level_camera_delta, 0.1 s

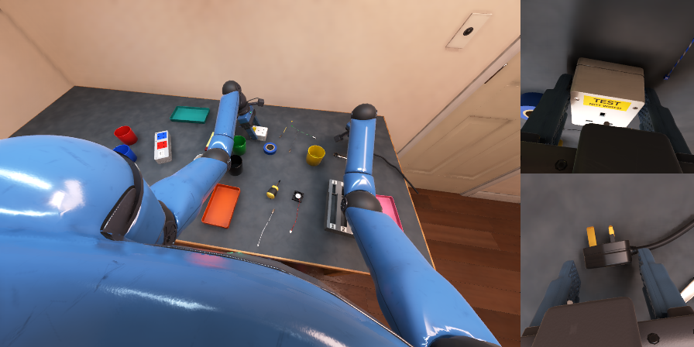R 438 583 557, 39 86 32, 51 9 -85, 60. L -19 610 634, 43 90 -10, 22 0 97, 68. Base. Camera 635, 0 84 54, 100 0 0

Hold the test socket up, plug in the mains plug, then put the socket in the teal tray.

R503506502 L493501501494500475500 B500500500
